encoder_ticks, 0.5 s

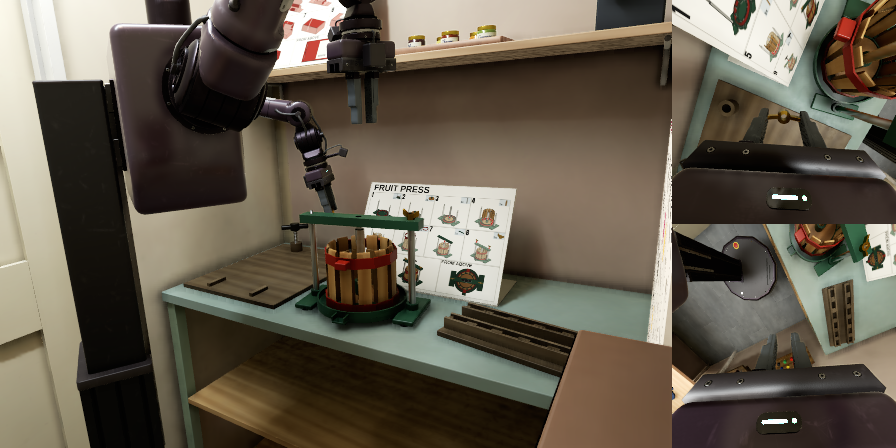R joints 158 39 -115 127 -77 53 75, 333 -141 481, 0 0 -100, 99 12 0, 20. L joints 108 73 -119 101 -62 6 77, 492 360 217, 20 -17 -97, -66 -75 0, 44. Torso joints 854. Base. Camera -75 -865 495, 42 88 -23, 90 -44 -5
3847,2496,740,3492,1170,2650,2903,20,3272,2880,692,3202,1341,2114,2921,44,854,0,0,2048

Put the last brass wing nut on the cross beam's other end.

3848,2495,741,3490,1169,2652,2902,20,3389,2891,700,3345,1236,2180,2820,34,853,0,0,2048
